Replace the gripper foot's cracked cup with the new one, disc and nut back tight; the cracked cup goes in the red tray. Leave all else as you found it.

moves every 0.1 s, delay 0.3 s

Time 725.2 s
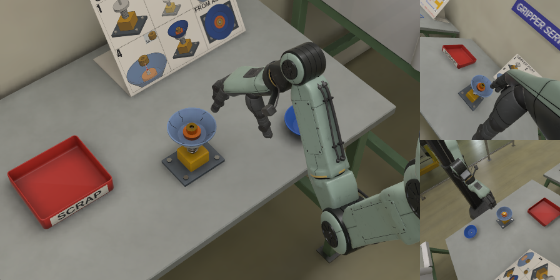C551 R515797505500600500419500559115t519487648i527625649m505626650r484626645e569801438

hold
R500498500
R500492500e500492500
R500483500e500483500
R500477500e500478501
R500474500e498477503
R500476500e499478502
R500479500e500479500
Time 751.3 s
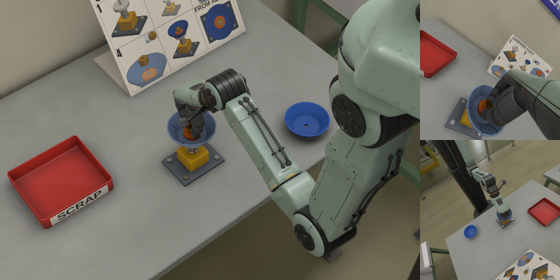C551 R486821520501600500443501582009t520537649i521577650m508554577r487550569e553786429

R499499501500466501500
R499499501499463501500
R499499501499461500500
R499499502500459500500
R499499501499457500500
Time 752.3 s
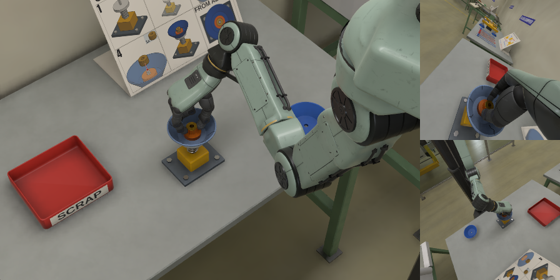C551 R487821520501600501409501458010t520536649i521577650m508554575r487551567e543777458

R500499499500542500500t499499500
R500499499500543500500t500497499i499504500
R500500499500541501500t501497499
R500501500501539501500i500502500
R500500500501537500500t500498500m500499506r500499505
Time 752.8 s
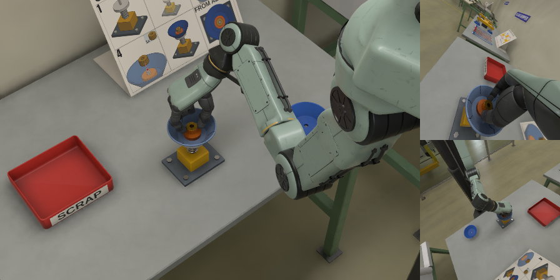C551 R486821520501600500402501480014t519533649i521579650m508554575r487551567e546779453

R500500499501534500500m500498509r500499506
R500500499501533500500i500501500m500499510r500499506
R500500500501532500500m500498505r500499507
R499500500501531500500m500499504r500499506
R499501500500531500500m500500503
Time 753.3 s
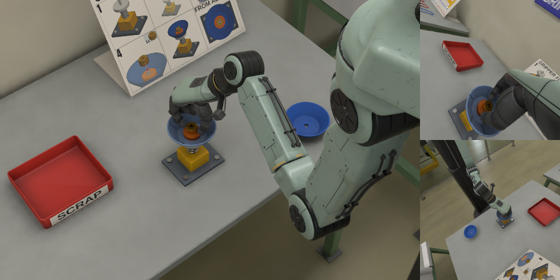C551 R486821520500600499414500551018t520530648i520582650m508553581r487550572e551785435

R500501500500531499500
R500500500501531499500m500501502r500500501
R499500500501531500500
R500500500500531500500
R500500500500533499500t500503500i500497500
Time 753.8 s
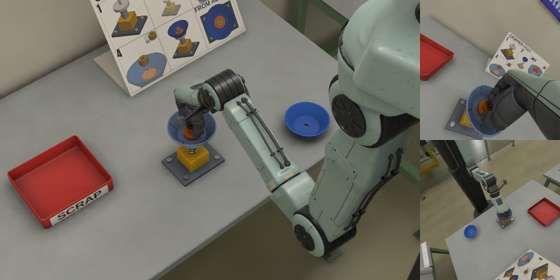C551 R486821520500600499458501591018t520530648i520583650m508552588r487548579e552786428

R499500500500536499500t500504500i500495500
R499500500499537499500t500504500
R499500500499537499500t500504500i500495500
R500500500499537499500t500503500i501495500
R500500500499537499500t500504500i500499500
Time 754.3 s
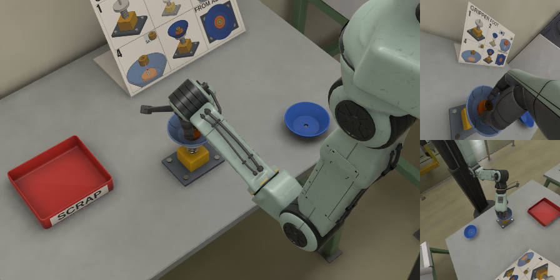C551 R486821520499600500521500598015t520532648i520581650m508552589r487548580e545785432

R500500500499516499500i500496499
R499500500499483499500t502509498i501490497m500500497r500500497
R501500499499463499500t502514496i502484495m500499496r500500496
R501500499500459500500
R501500499500460500500t500515496i502484496m500500496r500500497
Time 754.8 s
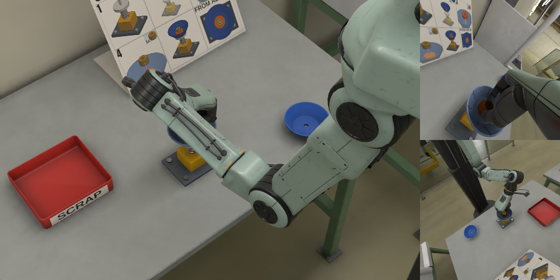C551 R486821520499600501571500570011t519535649i521578650m508552589r487548580e532780441

R500500499500463500500m500500496r500500497
R500500500500466501500t499514496m500500496r500500497
R501500500500467501500i503484495m500500496r500500497
R501500500500467501500t500515496m500500496r500501497
R501500500500468501500
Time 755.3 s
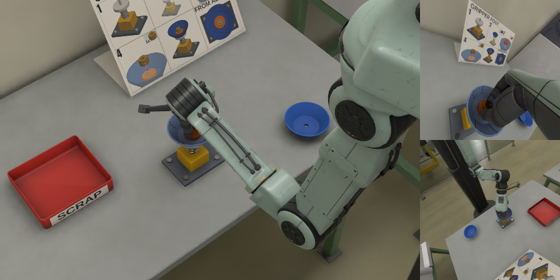C551 R486821520501600499508501600009t521536649i521576650m508552583r487549574e547785431

R500500500500469501500m500501497r500501497
R500500500500469501500
R500500500500469501500
R500500500500469500500m500502499r499502499
R500500501500468500500
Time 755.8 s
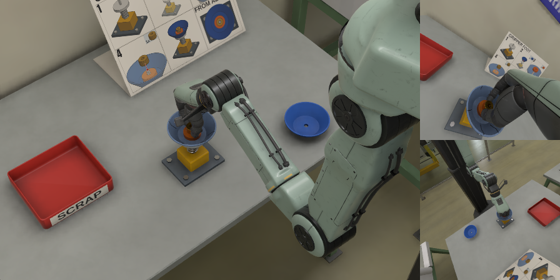C551 R486821520501600500449500586009t520535649i521576650m508552578r487550570e553786428

R500500501499467500500
R500500501499465500500
R500500501499463501500
R500500501499461500500
R500500501499458500500
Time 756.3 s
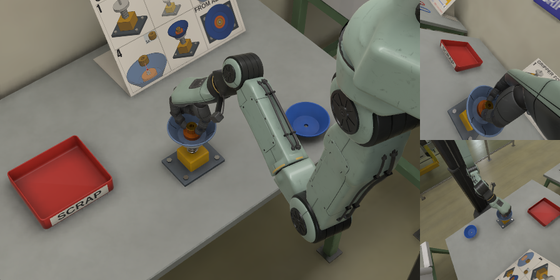C551 R486821520501600501409501541010t520535649i521576650m508554576r486552568e551785436

R500500501499456500500t501514496i502486496
R499499501499459500500t500507498i501493498
R499499501499466500500t499500500i500499500
R500499501499478500500t499500500i500501500
R500499501499490500500t499500500i500501500
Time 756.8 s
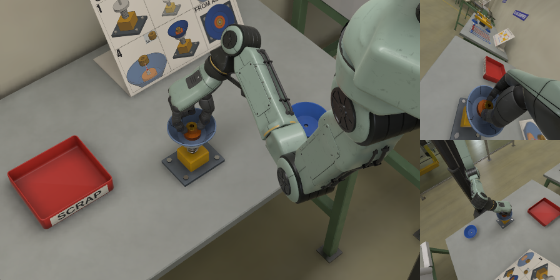C551 R486821520500600501406500467010t520535649i521576650m508554576r486552568e545778456

Rt499499500
Rt500498500i500501500
Rt499495500i499505500m500500501r500499501
Ri499506499m500499506r500498505
Rt499498500i499504500m500498509r500499506
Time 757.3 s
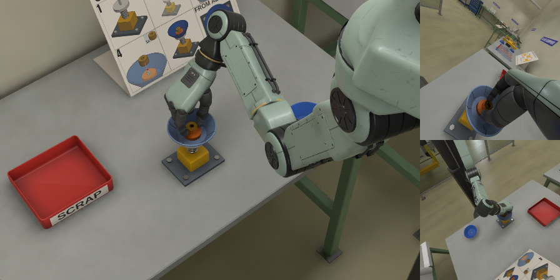C551 R486821520500600500423500436014t521533649i521578650m508555576r486552568e540773465

Ri500501500m500498509r501499507
R500500500500507500500i500499500m499500506r501499506
R500500500500525499500m499500504r500499505
R500501499501539499500r500499503
R501500498501544500500m500500502
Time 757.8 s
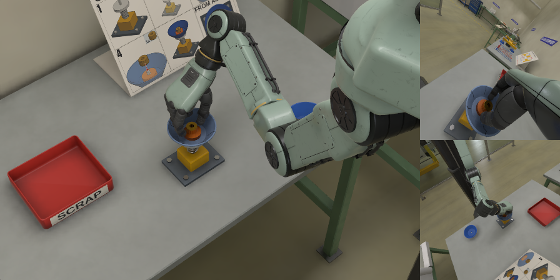C551 R486821520500600500423500436020t520529649i520584650m508552585r486550574e540773465

R501499499501544501500
R500500500501541501500
R499501500500538501500
R500501500500536500500
R500500500501535500500
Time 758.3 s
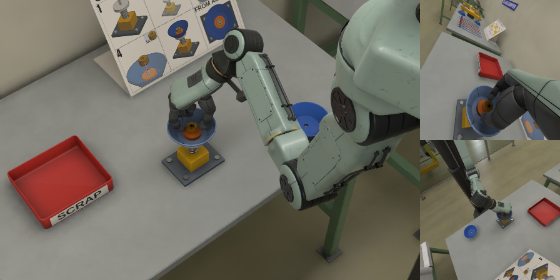C551 R486821520501600500400501498019t519529649i520583650m508552589r487548579e547781448

R500500499501533500500
R500500499501532500500
R500500500501532500500
R500500500501531500500
R500500500501531499500
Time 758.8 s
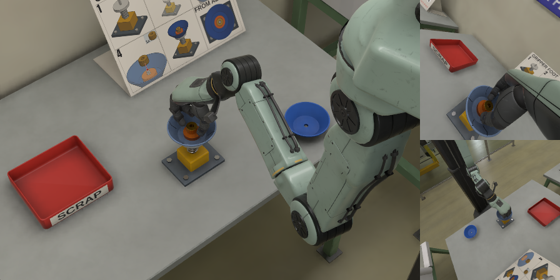C551 R486821520500600499421501562019t519529649i520583650m508552589r487548579e552785433

R500500500501531499500
R499500500501531500500
R500500500500532500500t500502500
R500500500500534499500t500505500i500496500
R499500500500536499500t500506500
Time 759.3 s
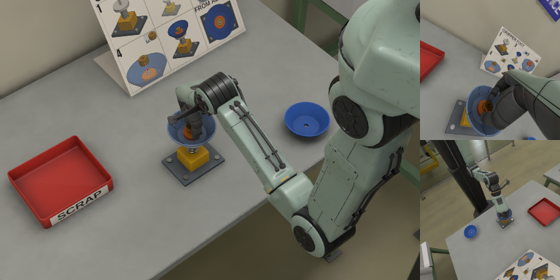C551 R486821520500600500471500596019t519529649i520583650m508552589r487548579e552786428

R499500500499537499500t500506500i500495500
R500500500499537499500t500502500i500495500
R500500500500537499500t500499500i500495500
R500500500499537499500t501505499i500497499
R499500500499513499500t502512497i501492498m500500497r500500498
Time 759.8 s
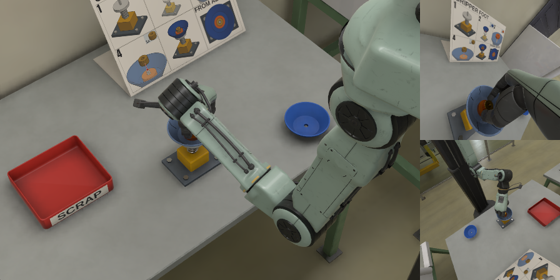C551 R486821520499600500536500593012t519535649i521579650m508552589r487548579e542784434

R499500500499479499500t502517495i502487496m500500496r500500496
R501499499499462499500t502514496i502488496
R502499499500459500500t501515496i502486496m500500496r500500496
R501500500500460501500m500500496r500500497
R500499500500463501500m500500496r500500497
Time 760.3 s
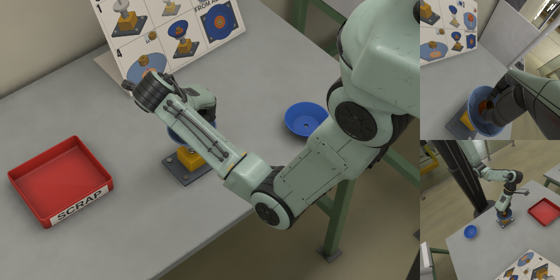C551 R486821520500600500562500579009t519536649i521577650m508553587r487548577e535781439

R501499500501466501500m500500496r500501497
R501499500501467501500
R501499501501468501500t499515496m500500496r500501497
R500499501500468501500
R500499501500469501500m500501497r500501498
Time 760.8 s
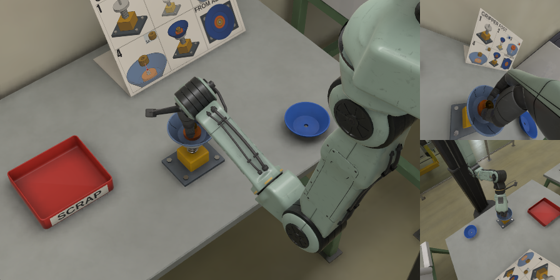C551 R486821520500600499494501600009t521536649i521577650m508553581r487549572e549785430

R500499501500469501500
R500499501500469500500r500502499
R500499501500469500500
R500499502500468501500
R500499502500466501500
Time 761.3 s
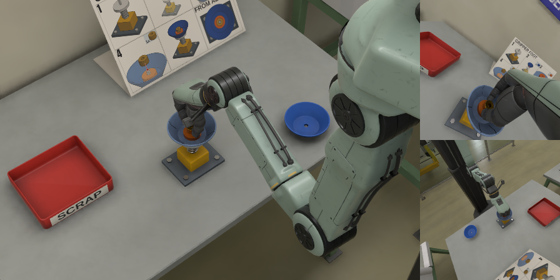C551 R486821520500600500438500578010t520536649i521577650m508554576r487550569e553786429

R500499502499465500500
R499499502499463500500
R499499502499460501500
R499499501499458501500
R499499501499456500500t499514496i502488496r500500499
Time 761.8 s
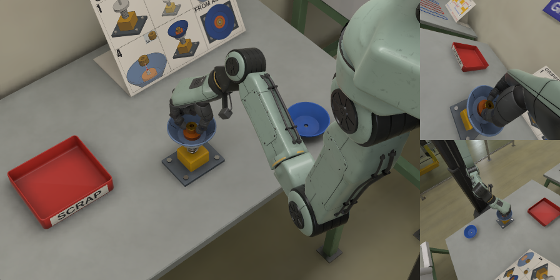C551 R486821520501600501404501527010t520536649i521577650m508554576r487552568e550784440

R499499501499459500500t499506499i501494499
R498499501499467500500t500499500i500500501r500500501
R498499501500492500500i500501500r500500501
R499499501500523500500
R501499499499540500500t500500499i500501499
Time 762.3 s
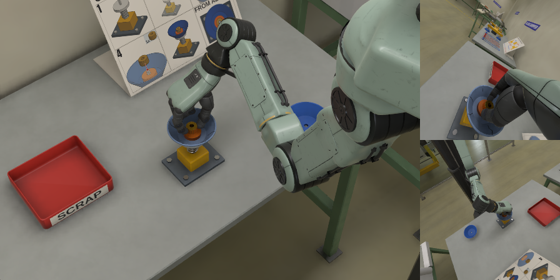C551 R487821520500600501412500452010t520536649i521577650m508554576r487552567e543776460

R501499498500544500500t500499500i500502500
R500500499501543500500t500495500i499505500m500499502r500499501
R499500500500540501500m500499507r500498505
R499500500500538501500t499497500i499502500r500499506
R500500500501536500500m500500507r500499507
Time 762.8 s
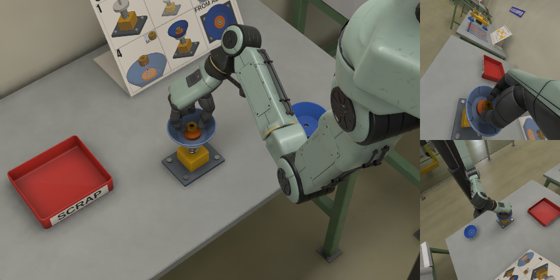C551 R486820520501600500401501488014t520533649i521579650m508554576r487552568e546780451

R501500500501533500500m500501505r500499506
R500500499501532500500m500501504r500498505
R499500500501532500500m500500503r500499503
R499500500501532500500
R499501500501531500500m500500502
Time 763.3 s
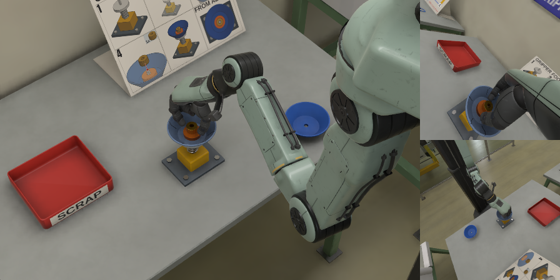C551 R486820520500600499417501556019t519529649i520583650m508553585r487549577e552785434

R500501500500531499500m500500502
R500500500500531499500
R500500500501531499500
R500500500500532499500t500503500i500498500
R499500500500535500500t500506500i500495500
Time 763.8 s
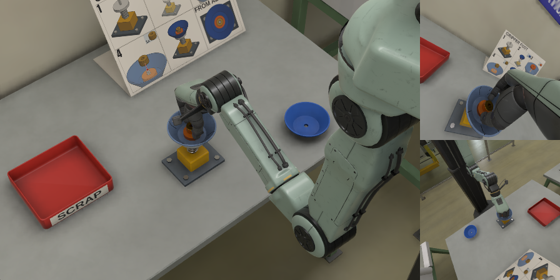C551 R486821520500600499464501593019t519529649i520583650m508553589r487548580e552786428

R499500500500537499500t500506500i501495500
R499500500499537499500t500505500i501495500
R499500500499537499500t500505500i501495500
R499500500499538499500t501504499i500496499
R500500500499530499500t502509497i501491497m500500497r500500497
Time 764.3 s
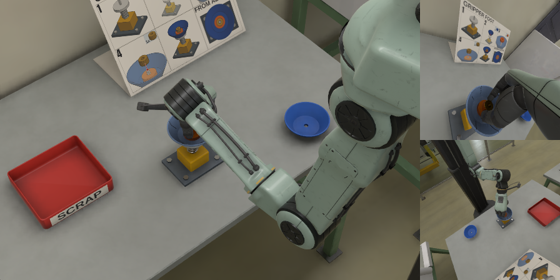C551 R486821520499600500528500596013t519534649i520579650m508552589r487548580e544784433

R500500500499499499500t503515495i502485495m500499496r500500496
R500500500499470499500
R500499499500460500500t502515496m500500496r500500497
R500499500500460500500m500500496r500500497
R500499500500462500500m500500496r500500497
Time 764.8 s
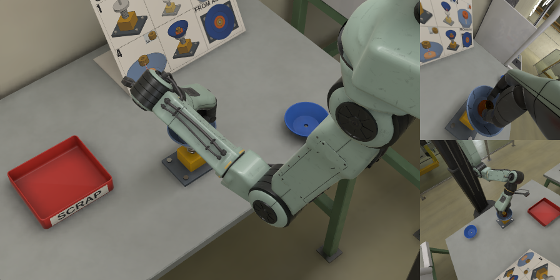C551 R486821520500600500568500573009t519536648i521577650m508552587r487549577e533781440

R500499500501464501500m500500496r500501497
R500499500501466501500m500500496r500501497
R500499500500468501500
R500499500500469501500m500501497r500501497
R500499500500469501500
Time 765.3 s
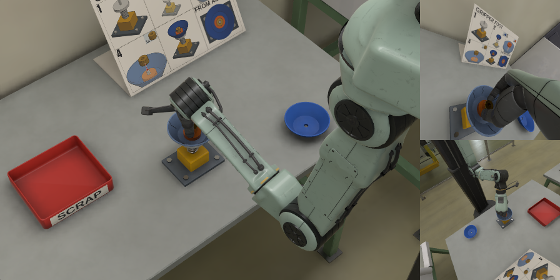C551 R486821520501600499501501600009t520536648i521577650m509552581r487549572e548785430

R500499500500470501500
R500499500500470501500m500501499r500502499
R500499500500469500500
R499499501500469500500
R499499501499468500500
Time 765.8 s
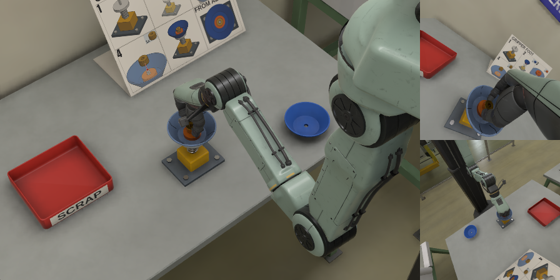C551 R486821520500600500444500583009t520536648i521577650m509553577r487550568e553786428

R500499500499466500500
R500499500500464500500
R499499500500462500500
R499499500499460500500
R499499500499458500500
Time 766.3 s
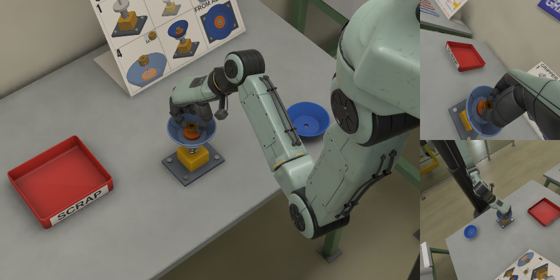C551 R486821520500600500406500535010t520536649i521576650m509554576r487552568e550784438

R499499500499457499500t500511497i501490497
R499499500499462499500t500503499i501497499
R499499500499471499500t499500500i500501500
R500499500499485499500t499500500
Rt499499500i500501500
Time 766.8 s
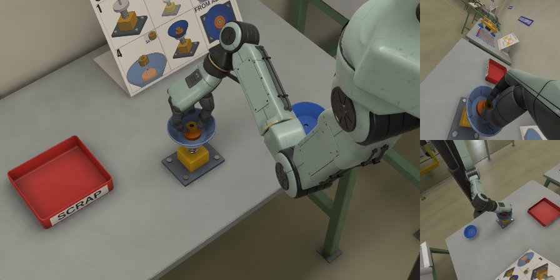C551 R486821520500600501409500459010t521536649i521576650m509554576r487552568e544777458

Ri500501500
Rt499497500i499503500
Rt499496500i499503500
R500500500500499500500m500500501r500499501
R500500500500504500500m500499506r500498505
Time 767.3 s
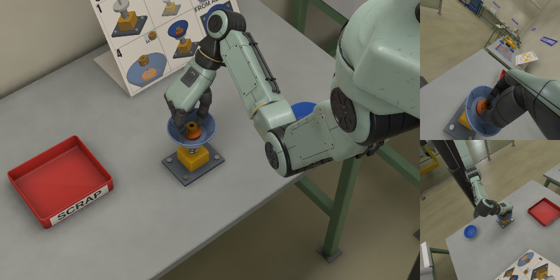C551 R486820520500600500423500436014t521533649i521579650m509554576r487552568e540773465

R500500500500521500500i500501500m500500507r500497508
R500500499500537500500m499500507r500497508
R501500498500543500500m499501505r500499506
R501500499500544500500r500500504
R500501500501542500500m500500503
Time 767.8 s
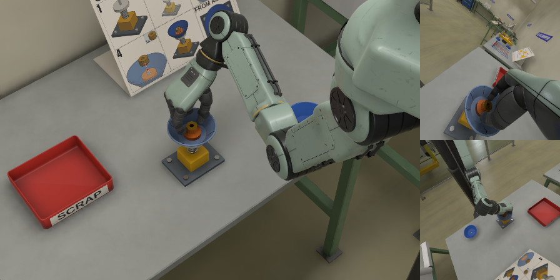C551 R486820520500600500415500447019t520529649i520582650m509553581r487550573e542775462

R500501500501539500500
R500500500501537500500m500500502
R500500499501535500500m500500502
R500500499501533500500
R500500500501532500500m500499502
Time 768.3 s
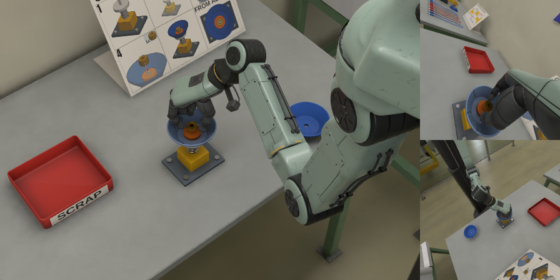C551 R486820520501600499403501524019t520529649i520583650m508553587r487549579e549783442

R500500500501532500500
R500501500501532500500
R500501500501531500500
R500500500501531500500
R500500500500531499500
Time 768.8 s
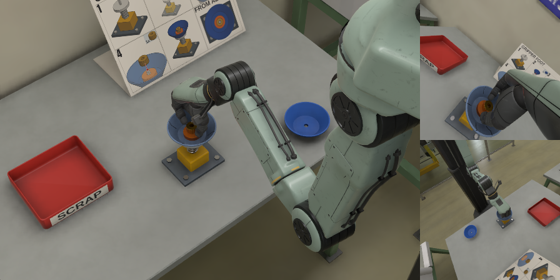C551 R486820520500600499437501577019t520529649i520583650m508552589r487549579e552786430

R500500500500532499500
R500500500500533499500t500504500i500497500
R499500500500535499500t499506500i500496500
R499500500500537499500i500496500
R500500500500538499500t500505500i501496500
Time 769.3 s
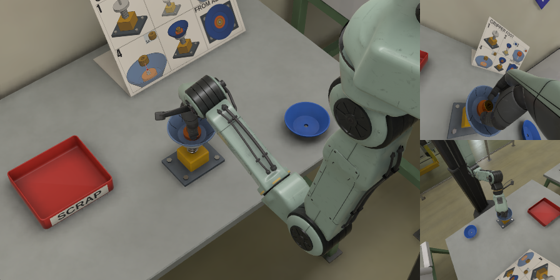C551 R486820520500600500492500600019t520529649i520583650m508552590r487549579e550785429

R500500500500538499500t500505500i500495500
R500500500499537499500t501501500i500499500
R500500500499519499500t501507498i500494498m500500498r500500499
R500500500499486499500t502512496i502489496m500499496r500500496
R500500500499464499500t502516495i502485496
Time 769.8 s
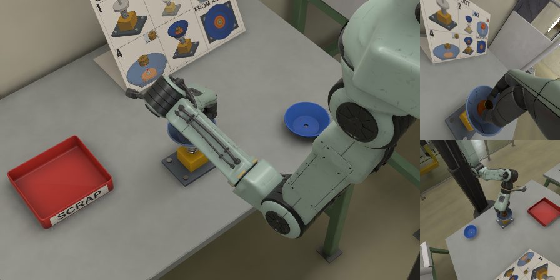C551 R486820520499600501559500581011t519535649i521578650m508552590r487549579e536782438

R501499499500459500500i502486496m500500496r500500496
R501499500500460501500m500500496r500500497
R500499501500463501500m500500496r500500497
R500499500501466501500m500500496r500501497
R500499500501467501500
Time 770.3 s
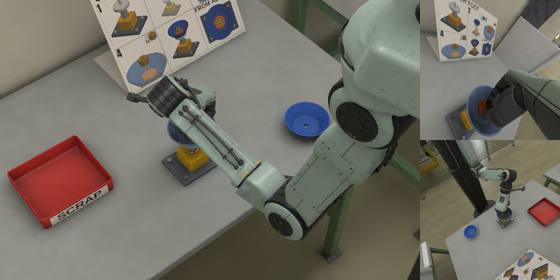C551 R486821520500600499537500593008t520537648i521577650m508552585r487549575e541784435

R500499500500468501500m500500496r500501497
R500499501500469501500
R500499501500470501500m500501497r500501497
R500499500500470501500
R500499501500469500500
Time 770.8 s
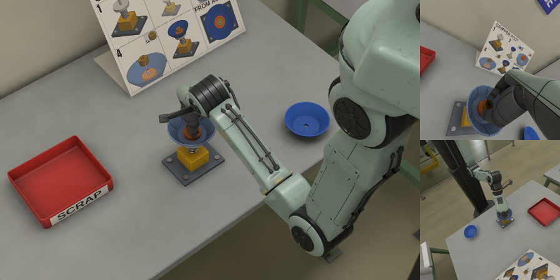C551 R486821520501600500471501596009t520536648i521577650m508552579r487550571e551786428

R500499501500469500500t500515496m500501499r500501499
R499499501500469501500
R499499501499467500500
R500499501499466500500
R500499501499464500500
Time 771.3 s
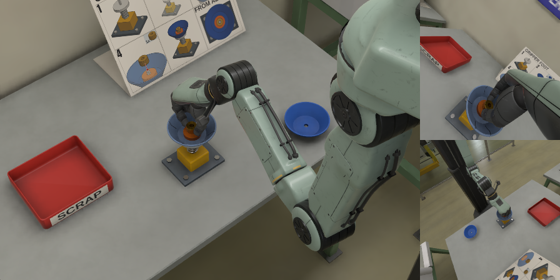C551 R486821520501600500423500563009t520536648i521577650m508553576r487551568e552785431

R499499501499461500500
R499499501499459500500
R499499501499457500500
R499499500499459499500t499508498i501493498
R499499500499465499500t499500500i500499500
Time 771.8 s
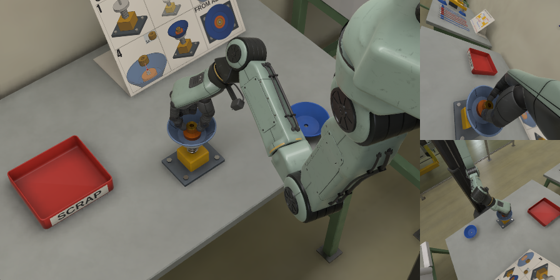C551 R486820520500600501400500500010t520536649i521576649m508554576r487552567e548782447

R499499500499486499500t500499500i500501500
R499499500499518499500
R500500499499538499500t499500500i500501500
R501500498500543500500t499500500i500501500
R501500498500543500500t500497500i499504500
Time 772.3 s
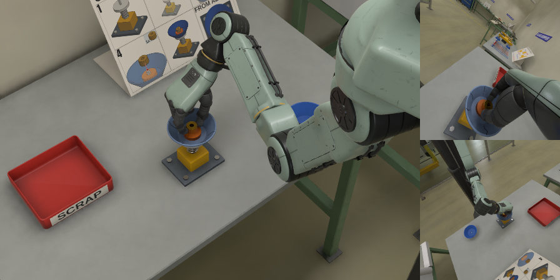C551 R486820520500600501418500443012t521534649i521577650m508554576r487552567e541775463

R500501499500541500500t501497499i499503500
R500501500500539500500m500499502r500499502
R500501500500537500500t500498500m500499507r500498506
R500500499501534500500i500501500m500498509r500497508
R500500499501532500500m500499508r500498508
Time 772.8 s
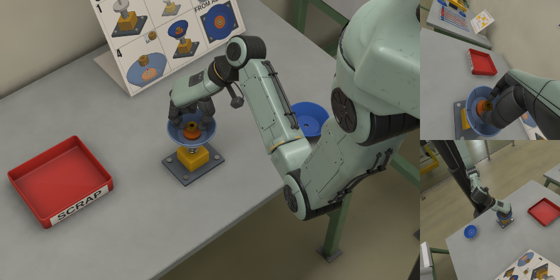C551 R486820520500600500401500515017t520531649i520581650m508554576r487552567e549783444

R500501499501532500500i500501500m500501505r500499506
R500501499500532499500t500501500m500500503r500500504
R500501499500531499500m500500503
R500501500501531499500
R500501500501531500500
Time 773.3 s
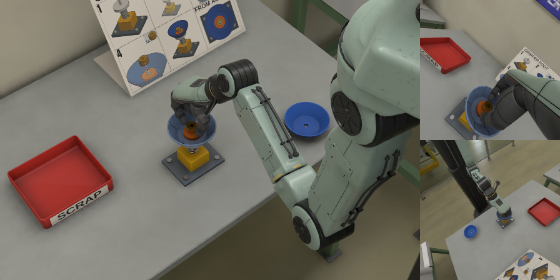C551 R486820520500600500431500572019t520529649i520583650m508552586r487548577e552786430

R500500500500532500500m499501501
R500500499500532499500t500502500
R499500500500534499500t499505500i500496500
R499500500500537499500t499505500
R499500500499537499500t499505500i500496500
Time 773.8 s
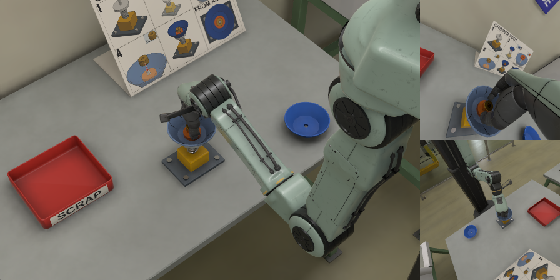C551 R486820520499600500484500599018t520530649i520583650m508552589r487549579e551786429

R500500500499537499500t500500499i500496500
R500500500499538499500t500499500i500496500
R500500500499534499500t501499500i501495500
R499500500499506499500t501506499i500496499
R500500499499475499500t501512497i501491497m500500496r500500497
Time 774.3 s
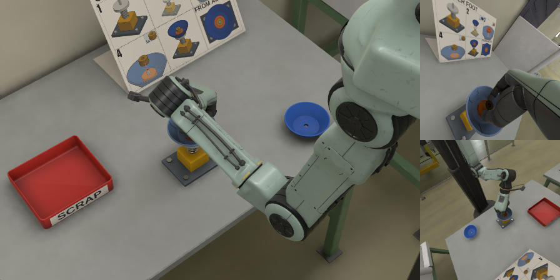C551 R486820520499600500551500586012t519534649i520579650m508552589r487549579e538783437

R501499498500461499500t502516496i502486496
R502499498501459500500i502487496m500500496r500500496
R502499499500460500500t499514496i502486496m500500496r500500497
R501499500500463500500r500500497
R501499500500466501500m500500496r500500497
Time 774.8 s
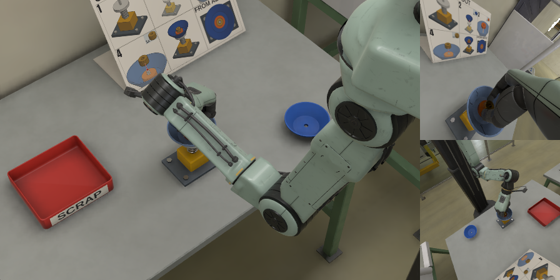C551 R486820520500600499546500589009t521536648i521577650m508553586r487549577e539783436

R502499500501467501500i502486496m500500496r500501497
R502499500501468501500
R501499501500469501500m500500497r500501497
R501499501500469500500m500500497r500501497
R501499501500469500500
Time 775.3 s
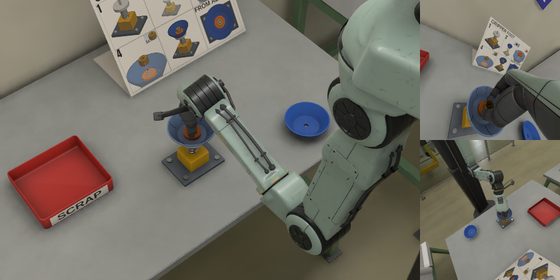C551 R486820520500600499479501598009t521536648i521576650m508553581r487549572e551786429

R501499501500469501500t498514496m500501498r500501498
R501499502500468501500
R501499502500467501500
R501499502500466500500
R500499502500464500500
